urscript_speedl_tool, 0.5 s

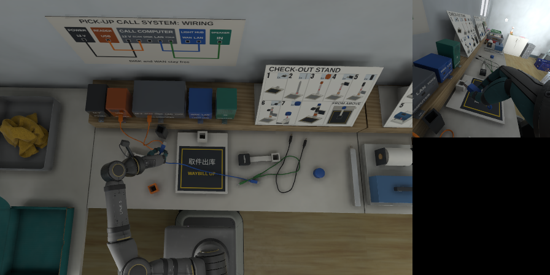R -168 1076 190, 11 83 54, 98 -1 -18, 2, tips 18 29 104, 13 50 105, 6 38 52. Base. Camera 1314, 0 98 22, 100 0 0

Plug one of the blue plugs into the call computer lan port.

speedl(in_tool([0.055, -0.011, 0.208, 0.13, -0.04, -0.21]), a=5)
rq_move(255)
set_thumb([0.000, 0.000, 0.000])
set_index([0.000, 0.000, 0.000])
set_middle([0.000, 0.000, 0.000])
set_base([0.000, 0.000, 0.000])
